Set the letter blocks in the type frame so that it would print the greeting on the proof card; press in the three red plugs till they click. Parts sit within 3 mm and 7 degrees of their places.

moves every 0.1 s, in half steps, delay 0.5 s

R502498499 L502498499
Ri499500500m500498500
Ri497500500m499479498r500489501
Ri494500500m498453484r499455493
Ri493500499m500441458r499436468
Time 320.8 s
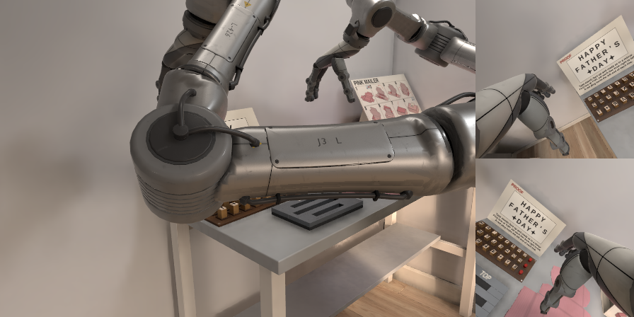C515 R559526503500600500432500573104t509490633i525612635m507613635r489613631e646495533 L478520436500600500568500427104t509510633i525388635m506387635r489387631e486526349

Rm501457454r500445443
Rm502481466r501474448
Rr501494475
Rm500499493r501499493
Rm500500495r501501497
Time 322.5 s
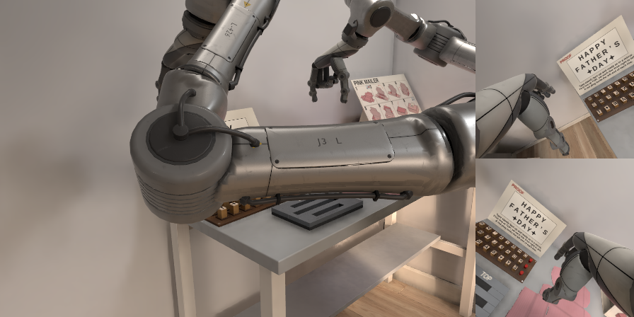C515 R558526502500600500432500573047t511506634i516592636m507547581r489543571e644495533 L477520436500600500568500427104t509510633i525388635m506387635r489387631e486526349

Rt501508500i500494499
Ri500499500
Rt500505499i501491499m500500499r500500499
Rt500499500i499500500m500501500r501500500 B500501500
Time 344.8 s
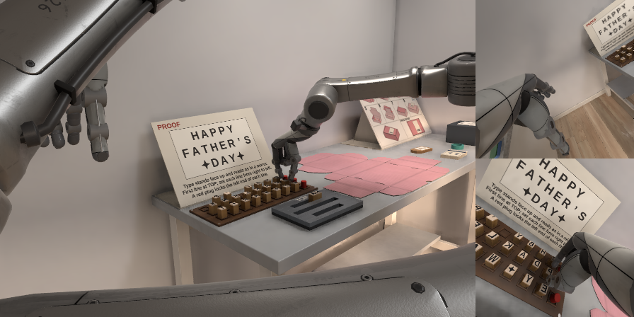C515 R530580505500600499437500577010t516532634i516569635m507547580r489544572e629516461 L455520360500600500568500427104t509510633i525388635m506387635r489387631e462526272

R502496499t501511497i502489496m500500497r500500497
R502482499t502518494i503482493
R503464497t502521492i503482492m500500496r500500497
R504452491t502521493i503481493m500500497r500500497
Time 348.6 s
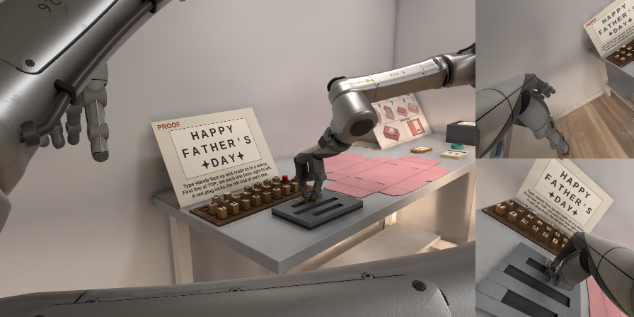C515 R540581471497600501441497581003t516537634i517563635m507548568r488547560e641507461 L455520360500600500568500427104t509510633i525388635m506387635r489387631e462525272

Rt499495500i499506500m500499503r500499503
R502488499i499506499m500500505r501497507e492492498
R502472499i499504500m500499508r501497507
R490462499t500501500i500499500m500499507r501498507
R470466503500498500500m499501504
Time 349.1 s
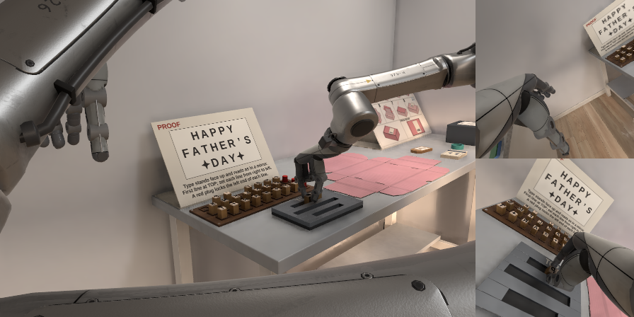C515 R540581470497600501441497581006t516535634i517566636m507548568r488547560e641507461 L455520360500600500568500427104t509510633i525388635m506387635r489387631e462525272

R442478508m499500502r500500503
R417490509501498498500m500500502
R402496510501496498500m500500502
R396496510m500500502r500500501
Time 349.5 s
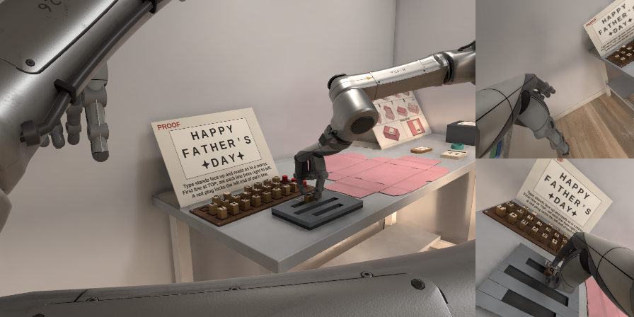C515 R540579470497600501441497581013t515530634i516572635m507548573r489544566e641505461 L455520360500600500568500427104t509510633i525388635m506387635r489387631e462525272

R398496511500498500500m500500502
R398498511500498500500
R398500511
R396506510501496502500
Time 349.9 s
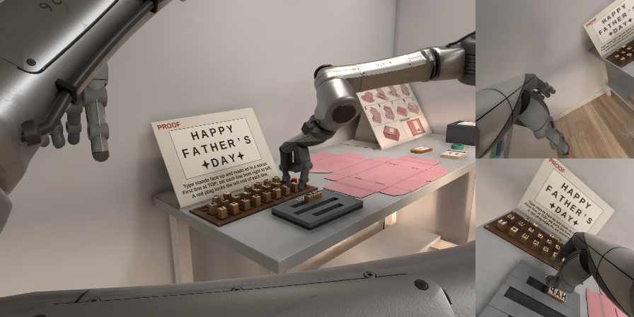C515 R529574472498600501440498580011t515532634i517570636m507547577r490544571e631505460 L455520360500600500568500427104t509510633i525388635m506387635r489387631e462525272

R409510509501496502500
R430514509502496501500
R453512506
R474508504
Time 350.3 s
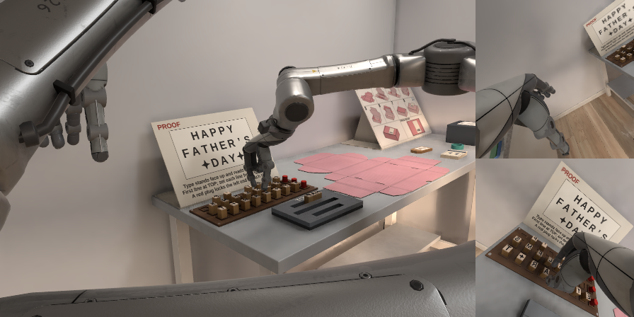C515 R507574474500600500439500579010t515532634i517570636m507547580r489544571e610509456 L455520360500600500568500427104t509510633i525388635m506387635r489387631e462525272

R491504502
hold
hold
hold
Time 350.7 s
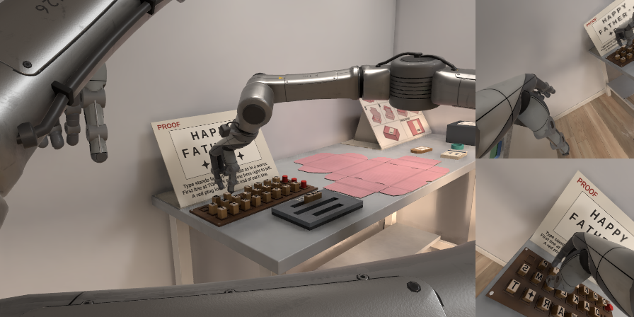C515 R487576476501600499436501577010t515532634i517570636m507547580r489544571e590515447 L454521360500600500568500427104t509510633i525388635m506387635r489387631e462525272

hold
hold
hold
hold
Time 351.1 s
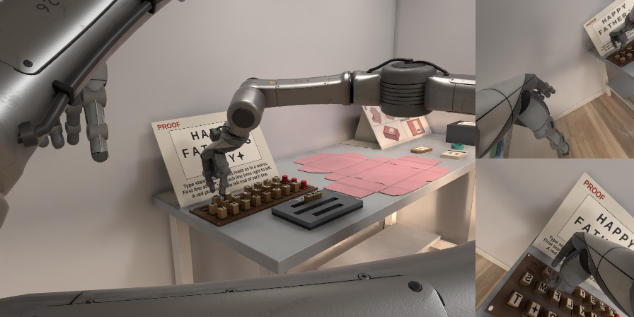C515 R483577477500600500436500577010t515532634i517570636m507547580r489544571e586517444 L455520360500600500568500427104t509510633i525388635m506387635r489387631e462525272

R504496499
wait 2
R504498499
hold
R504500501
R499506502
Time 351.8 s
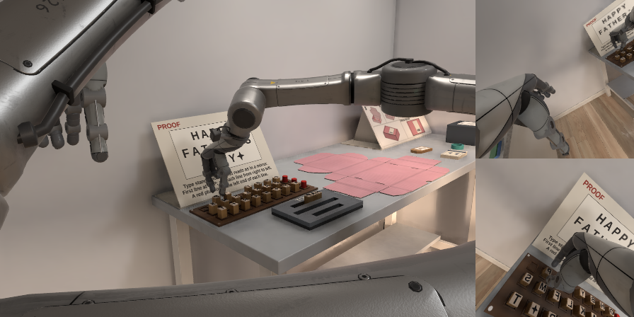C515 R484577477500600500436500577010t515532634i517570636m507547580r489544571e586517444 L455520360500600500568500427104t509510633i525388635m506387635r489387631e462525272

R497512503
R499516504500502500500
R501518502t500502500i500498500
R504514499t501505500i500495500
R504508499i500495500
Rt501504500i501494500
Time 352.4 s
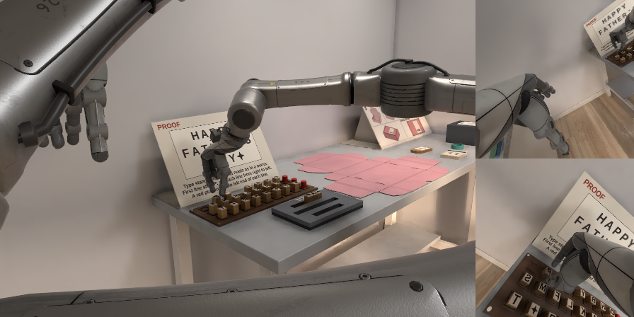C515 R483578477500600500436500577010t515532634i517570636m507547580r489544571e586517444 L455520360500600500568500427104t509510633i525388635m506387635r489387631e462525272

Rt500499500
Rt500507498i501492497m500500499r500500499
R502496499t501516495i502485494m500500497r500500497
R502482499t502523492i503481492m500500496
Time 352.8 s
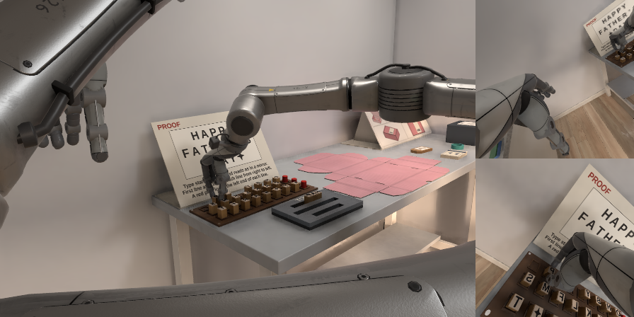C515 R483582478500600500437500577006t516534634i517567636m507547580r489544571e585519444 L455520360500600500568500427104t509510633i525388635m506387635r489387631e462525272

R504466499t502522492r500500497
R513454497t502522492m500500497r500500497
R526450494t502521492i503481492m500500497r500500497
R558460490500502500500t502521492m500500497r500500497
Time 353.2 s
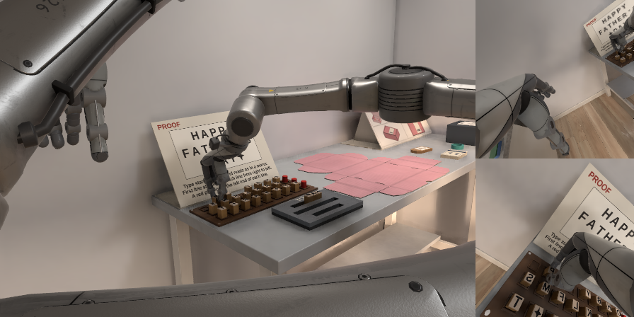C515 R483582478500600500437500577004t516535634i517563635m507547580r489544571e585519444 L455520360500600500568500427104t509510633i525388635m506387635r489387631e462525272

R589476484t502521492m500500497r500500497
R606488480498502499500t502521492m500500497r500501497
R611494479t502520493m500500497r500501497
R609498479t502520493m500500497
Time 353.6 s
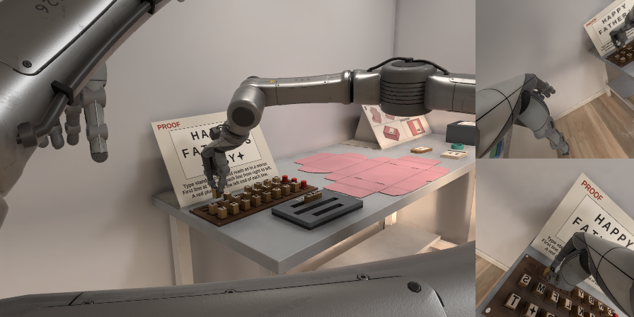C515 R484575478500600500437500578002t516537634i517563635m507547575r490544567e586516444 L454520360500600500568500427104t509510633i525388635m506387635r489387631e462525272

R607500478499502498500t502520493m500500497r500501498
R607500478t502520492m500501497
R604502480t502521492r499501499
R591508482496502499500t502521492r499501499
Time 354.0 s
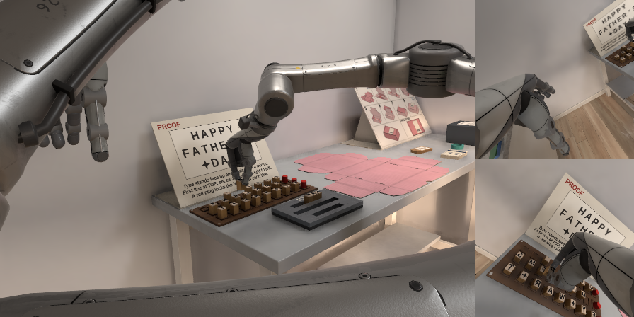C515 R502571474499600501438499578002t516537634i517563635m507548572r490544563e603509453 L455520360500600500568500427104t509510633i525388635m506387635r489387631e462525272

R569516487t502520493
R539530492t502520493
R517538496t502520493
R505526497499500498500t502520493
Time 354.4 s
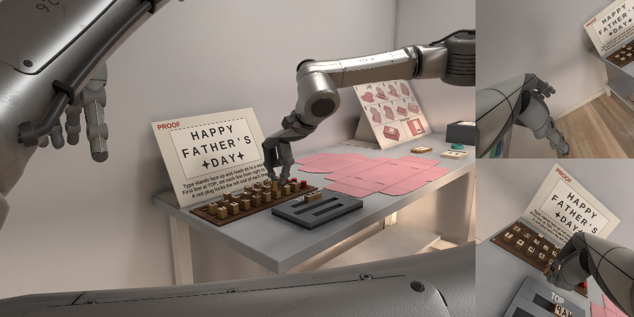C515 R524571470499600501439498579002t516537634i517563635m507548568r489545561e624504459 L455520360500600500568500427104t509510633i525388635m506387635r489387631e462525272

Rt502521492
Rt502521492
Rt502521493
Rt502521493
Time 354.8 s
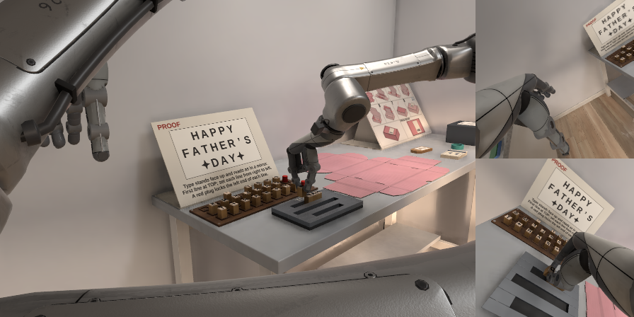C515 R536575467499600500439499580003t516537634i517563635m507549568r489546560e637504460 L455520360500600500568500427104t509510633i525388635m506387635r489387631e462525272

Rt502520493
Rt502521492
Rt502521492
Rt502521492
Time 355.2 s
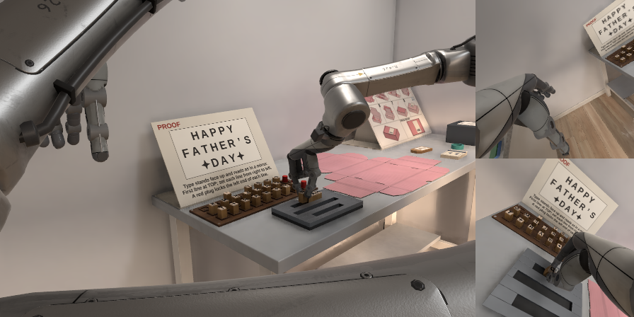C515 R536577467500600499439500580003t516537634i517563635m507549568r489546560e636505461 L455520360500600500568500427104t509510633i525388635m506387635r489387631e462525272

Rt502520492
Rt502520492
R501500498t502520493
Rt502520493
Rt502520493
Rt502520493
Rt502521493
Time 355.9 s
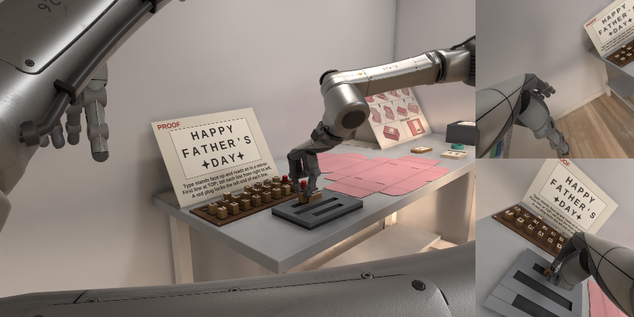C515 R536577467500600499439501580002t516537634i517563635m507549568r489546560e636505461 L455520360500600500568500427104t509510633i525388635m506387635r489387631e462525272

R503498503497500497500t502521493
R502502507491500494500t502521493
R502504507491500494500t502521492
R501506504498500499500t502521492
R502506501505500503500t502521492
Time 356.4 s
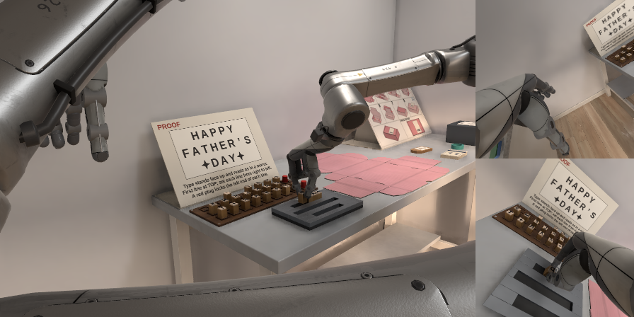C515 R536578467500600499439501580003t516537634i517563635m507549568r489546560e636505461 L455520360500600500568500427104t509510633i525388635m506387635r489387631e462525272

R507508498509500506500t502520492
R507508498509500506500t502520492
R506508500t502521492
R504506499t501511497i502490497
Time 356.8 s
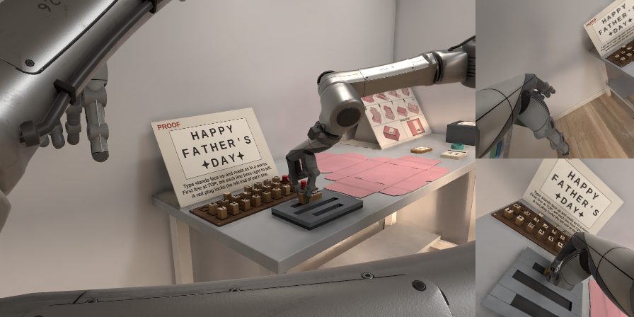C515 R536578468503600495440506579003t516537634i517563635m507549568r489546560e635506461 L455520360500600500568500427104t509510633i525388635m506387635r489387631e462525272

R505502497502500501500t500500501i500500501
Rt500499500i500501500
hold
Rt500499499i500500499
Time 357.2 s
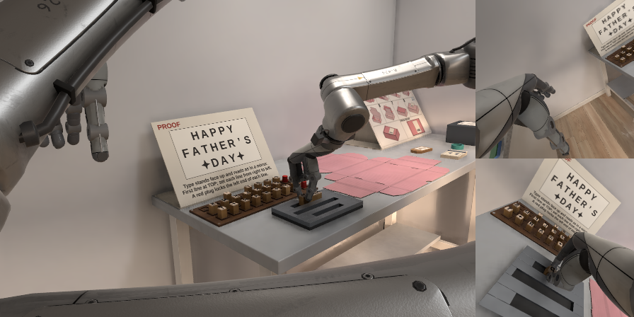C515 R537580468500600499439500580003t516537634i517563635m507549568r489546560e636507461 L455520360500600500568500427104t509510633i525388635m506387635r489387631e462525272

Rt500499500
Rt499495500i499504500m500500501r500500501
R502494499i499506499m500500502r500498505
R502480499i499506500m500499508r501497507
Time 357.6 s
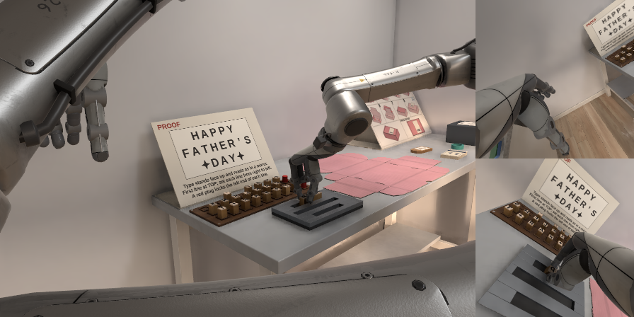C515 R537581468499600501439499579004t516536634i517565636m507549568r489546560e637507461 L455520360500600500568500427104t509510633i525388635m506387635r489387631e462525272

R499466502t500501500i500501500m500499505r501497507e499482496
R484464512m499499508r500499506
R466470526500498500500t500501500i500497500m499500506r500500504
R448482540i500498500
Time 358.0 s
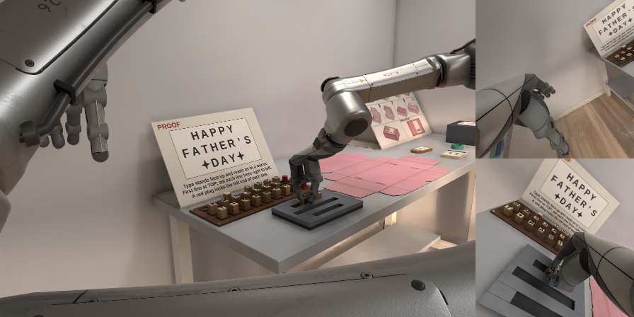C515 R537581468500600501439499580007t516534634i517566635m507549568r489546560e637507461 L455520360500600500568500427104t509510633i525388635m506387635r489387631e462525272

R437492552500498500500
R430498556m500500502r500500501
R428498556499498502500m500500501
R430502556499498502500
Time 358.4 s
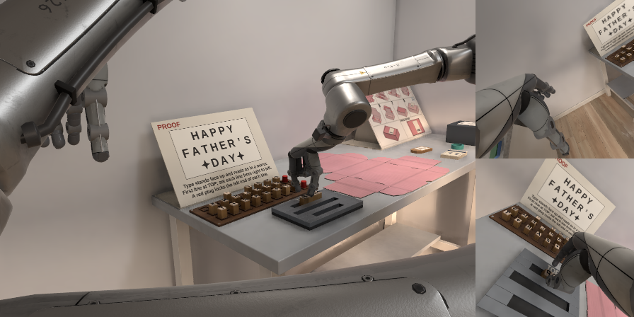C515 R536576469499600501439499580011t515532634i516571635m507547574r489543568e636504460 L455520360500600500568500427104t509510633i525388635m506387635r489387631e462526272

R432508555501498502500
R442512547501498502500
R455514538
R473510524503498503500
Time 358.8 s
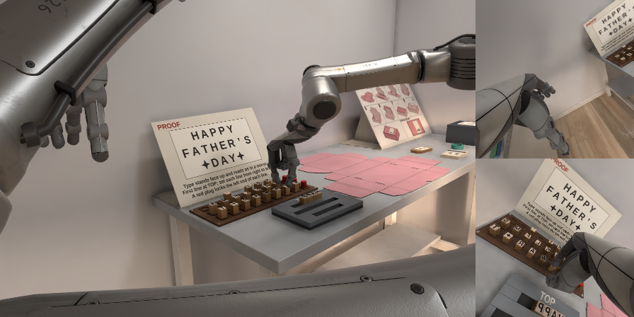C515 R523574479501600500438500578010t515532634i516569635m507547579r489543571e625507460 L455520360500600500568500427104t509510633i525388635m506387635r489387631e462526273

R489506512
hold
R502500501
hold
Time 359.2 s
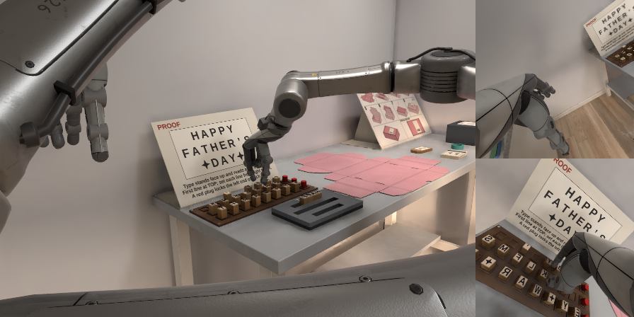C515 R509575491501600499437502577010t515532634i516569635m507547580r489543571e610513456 L455520360500600500568500427104t509510633i525388635m506387635r489387631e462526272

hold
hold
R499506502500502500500
R495512505
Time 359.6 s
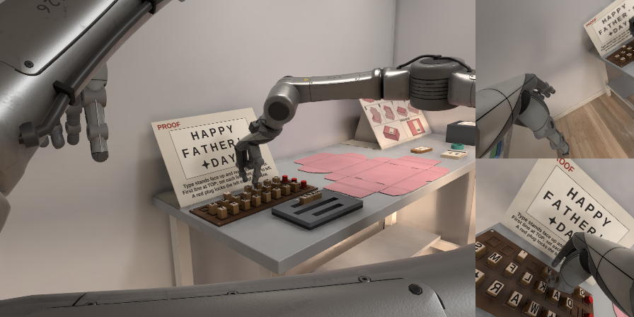C515 R505577494500600500436500577010t515532634i516569635m507547580r489543571e606516455 L455520360500600500568500427104t509510633i525388635m506387635r489387631e462526272

R495518503
R500518500500500500500t500501500i500499500
R504514499t500504500i500496500
R502506499
Ri500495500
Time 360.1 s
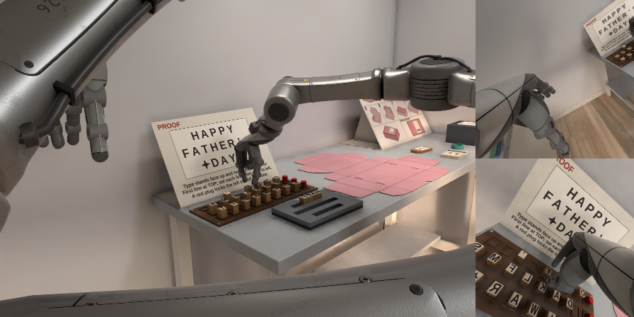C515 R504578495500600500436500577010t515532634i516569635m507547580r489543571e605516455 L455520360500600500568500427104t509510633i525388635m506387635r489387631e462526272

R502500499t501503500i501495500
Rt500501500i500497500
R504496499t500507498i501493498m500500499r500500499
R502482499t501515495i502486494m500500496r500500497
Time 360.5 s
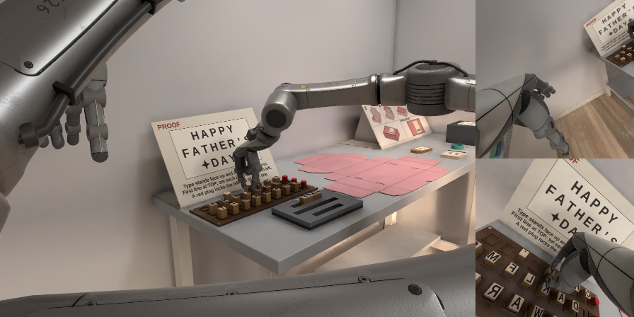C515 R503582495500600500437500577009t516533634i517568635m507547580r489543571e604518454 L455520360500600500568500427104t509510633i525388635m506387635r489387631e462526272

R502464499t502521492i504480491
R508452494t502520493r500500497
R519452484500502500500t502520493m500500497r500500497
R541462461t502520493m500500497r500500497
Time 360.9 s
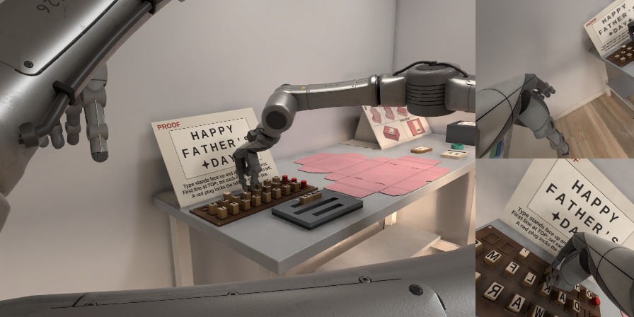C515 R503582495500600500437500577005t516535634i517565636m507547580r489543571e604519454 L455520360500600500568500427104t509510633i525388635m506387635r489387631e462526272

R564474438500502500500t502520493m500500497r500500497
R575488426t502520493m500500497r500501497
R578494423499502498500t502520493m500500497r500501497
R575498424t502520493m500500497r500501497
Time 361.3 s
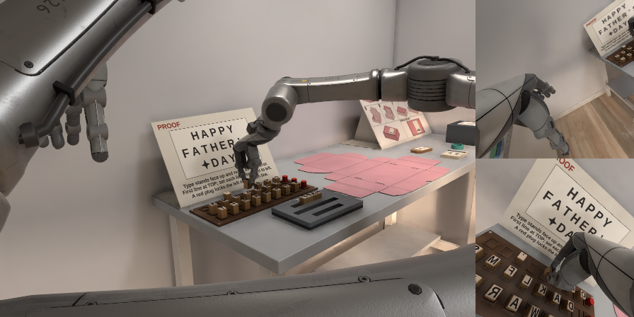C515 R504576495500600500437500577002t516537634i518563635m507547576r489543568e605515455 L455520360500600500568500427104t509510633i525388635m506387635r489387631e462526272

R572502428497502497500t502520493m500500497
R562510437t503520493m500501497r500501498
R548518450t503520493i502481493e526492503
R530530471499502498500
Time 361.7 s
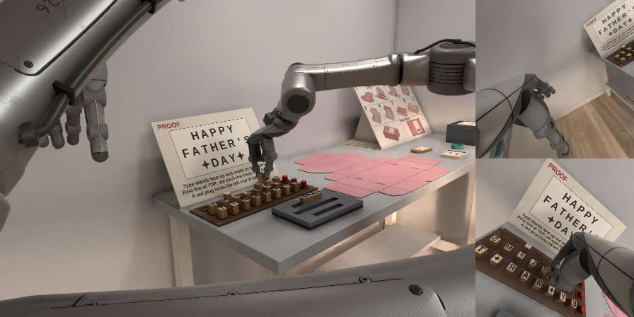C515 R515571484499600501438499578002t516537634i519563635m507547573r489544564e618507458 L455520360500600500568500427104t509510633i525388635m506387635r489387631e462526272

R514536487t503520493r500502499
R505526495498500499500
hold
hold
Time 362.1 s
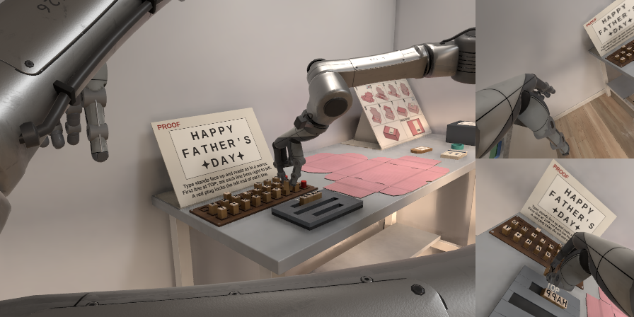C515 R529571469499600501439499579002t516537634i519563635m507548569r489545561e631503460 L455520360500600500568500427104t509510633i525388635m506387635r489387631e462526272

R502498499
hold
hold
hold
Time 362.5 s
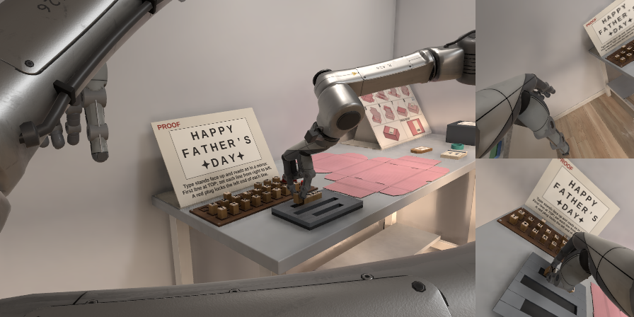C515 R533578465500600500439500579002t516537634i518563635m507548568r489547560e632504460 L455520360500600500568500427104t509510633i525388635m506387635r489387631e462525272

hold
R502500501497502497500
R501502504492508492500
R500506506492510492500
R501506504499504498500
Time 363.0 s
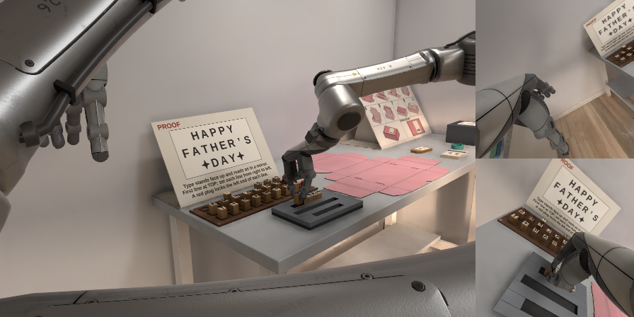C515 R533578465500600500439500579002t516537634i518563635m507548568r489547560e632504460 L455520360500600500568500427104t509510633i525388635m506387635r489387631e462525272

R504508501507500504500
R507506498511500507500
R507508498509500506500
R505508497
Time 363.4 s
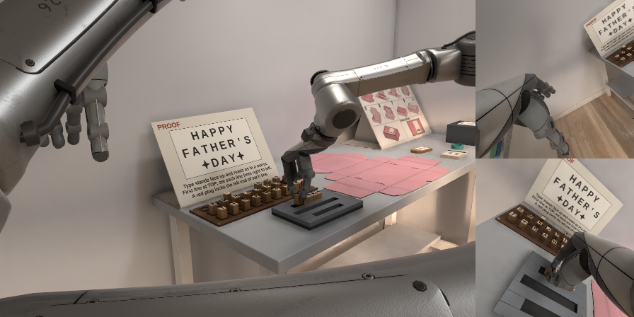C515 R533578465504600496442505581002t516537634i518563635m507548568r489547560e631504460 L455520360500600500568500427104t509510633i525388635m506387635r489387631e462525272

R504506499501500502500t502510497i501490497
Rt500499500i500499500
R505498497i500501500
Rt500499500
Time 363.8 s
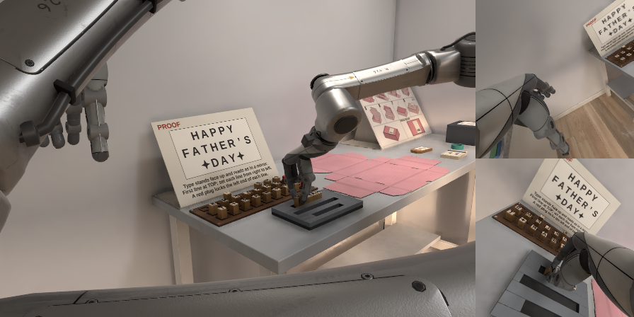C515 R533580466501600500443501582002t516537634i518563635m507548568r489547560e631505460 L455520360500600500568500427104t509510633i525388635m506387635r489387631e462525272

Ri500500499
Rt500499500i500500499
Rt499495500i499505500m500500501
R502496499t499493500i499507500m500501504r500498505
